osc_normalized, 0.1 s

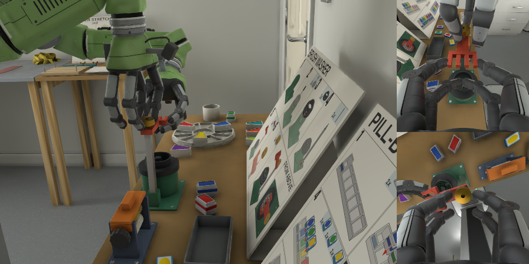R 411 -54 982, 0 0 -100, -31 -95 0, 32, tips 18 -24 147, 18 24 147, -18 24 146, -18 -24 147. L 428 19 946, -1 -87 -50, -100 1 -1, 43, tips 18 28 147, 18 -31 147, -18 -7 140, -18 6 140. Base. Camera 611 -721 1197, -13 93 -34, 99 12 -5

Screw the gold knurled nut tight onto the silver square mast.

[0.001, 0.007, -0.002, -0.001, 0.001, -0.042, 0.67, 0.000, -0.017, -0.006, 0.000, 0.000, -0.006, 0.000, 0.002, -0.006, 0.000, -0.001, -0.006, 0.000, 0.000, 0.000, 0.000, 0.000, 0.000, 0.56, 0.000, 0.000, 0.000, 0.000, 0.000, 0.000, 0.000, 0.000, 0.000, 0.000, 0.000, 0.000, 0.000, 0.000, 0.000]
